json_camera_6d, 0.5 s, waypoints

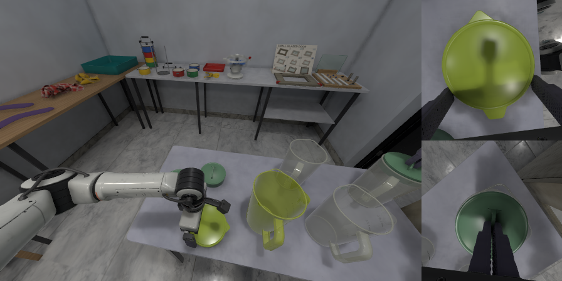R 654 70 451, 0 73 68, 57 56 -60, 4. L -47 289 502, 0 73 68, -17 67 -72, 126. Base. Head 0 43. Camera 1349, 0 -73 -68
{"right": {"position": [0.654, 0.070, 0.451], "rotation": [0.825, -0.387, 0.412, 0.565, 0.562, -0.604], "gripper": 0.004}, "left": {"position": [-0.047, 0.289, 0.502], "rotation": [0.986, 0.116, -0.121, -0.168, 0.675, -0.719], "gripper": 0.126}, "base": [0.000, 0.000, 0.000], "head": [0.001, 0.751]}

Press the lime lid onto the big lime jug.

{"right": {"position": [0.653, 0.089, 0.467], "rotation": [0.825, -0.387, 0.412, 0.565, 0.562, -0.604], "gripper": 0.000}, "left": {"position": [-0.047, 0.289, 0.502], "rotation": [0.986, 0.116, -0.121, -0.167, 0.675, -0.719], "gripper": 0.116}, "base": [0.000, 0.000, 0.000], "head": [0.002, 0.750]}
